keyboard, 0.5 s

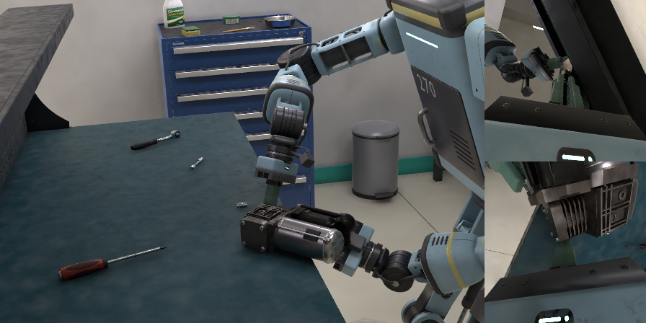R 25 660 1465, -26 91 -33, -52 -42 -74, 0. L 127 692 1426, -87 -38 32, -49 55 -68, 9. Base. Camera 697, -2 34 94, 100 5 0

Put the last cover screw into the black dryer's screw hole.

R> d1 L> a1 w1 i4 e1 l1 z15
